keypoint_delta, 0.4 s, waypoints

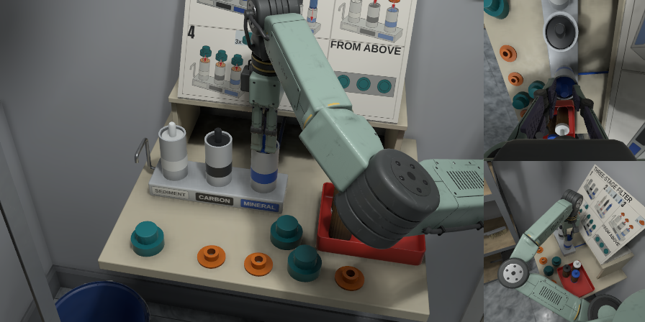R 54 635 818, 0 100 0, 25 0 97, 29. Base. Camera 791, 1 65 76, 100 -1 0

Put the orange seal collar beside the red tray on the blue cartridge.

R500490500497500488503500512 B500500500
